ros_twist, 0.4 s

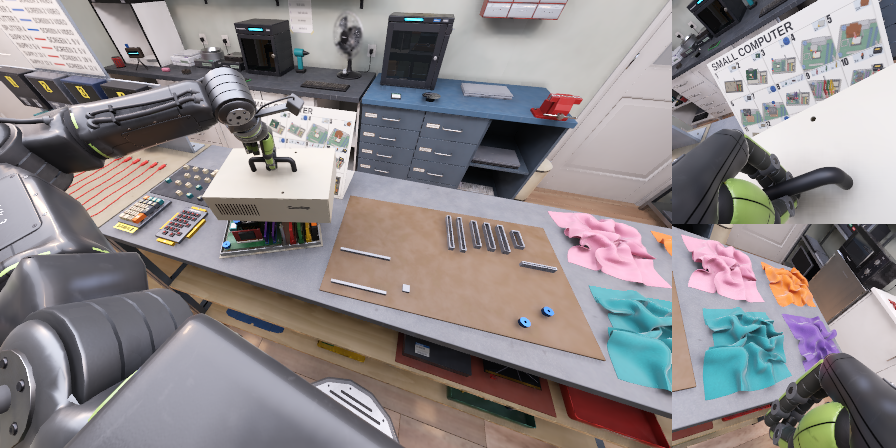R 348 -469 219, 0 0 -100, 82 -57 0, 0, tips 14 43 123, 24 50 125, 6 51 126, -10 41 60, -21 40 55. L 451 417 244, 1 -4 -100, -79 -62 1, 0, tips 17 -47 121, 22 -53 125, 7 -47 123, -10 -43 56, -22 -42 51. Base. Head 28 48. Camera 92 38 572, 59 31 -74, 47 -88 0

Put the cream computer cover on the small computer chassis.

right_twist: {linear: {x: -0.001, y: 0.003, z: 0.002}, angular: {x: 0.00, y: 0.00, z: 0.00}}
right_gripper: {position: 0.000}
right_thumb: {thumb_x: 0.000, thumb_y: 0.000, thumb_z: 0.000}
right_index: {index_x: 0.000, index_y: 0.000, index_z: 0.000}
right_middle: {middle_x: 0.000, middle_y: 0.000, middle_z: 0.000}
right_ring: {ring_x: 0.000, ring_y: 0.000, ring_z: 0.000}
right_little: {little_x: 0.000, little_y: 0.000, little_z: 0.000}
left_twist: {linear: {x: -0.051, y: 0.087, z: -0.047}, angular: {x: -0.01, y: 0.00, z: 0.07}}
left_gripper: {position: 0.000}
left_thumb: {thumb_x: 0.003, thumb_y: 0.002, thumb_z: 0.002}
left_index: {index_x: 0.000, index_y: 0.000, index_z: 0.000}
left_middle: {middle_x: 0.001, middle_y: -0.003, middle_z: 0.004}
left_ring: {ring_x: 0.000, ring_y: 0.000, ring_z: 0.000}
left_little: {little_x: 0.000, little_y: 0.000, little_z: 0.000}
cmd_vel: {linear: {x: 0.000, y: 0.000}, angular: {z: 0.000}}
head: {pan: 0.00, tilt: 0.00}
